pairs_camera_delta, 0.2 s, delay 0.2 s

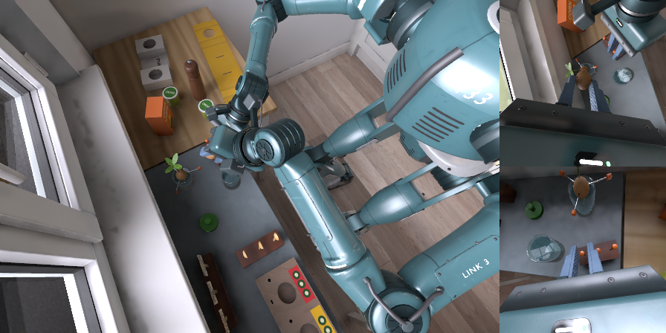R -87 -37 739, -44 71 56, -70 -66 29, 18. L -80 -25 572, -60 6 80, 76 36 54, 27. Base. Camera 717, -2 -38 -92

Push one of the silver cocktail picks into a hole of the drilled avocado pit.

R: position x=+0 y=+0 z=+0 grip=-16 | L: position x=+0 y=+0 z=+0 grip=-27 | base forward=+0 left=+0 turn_left=+0.0
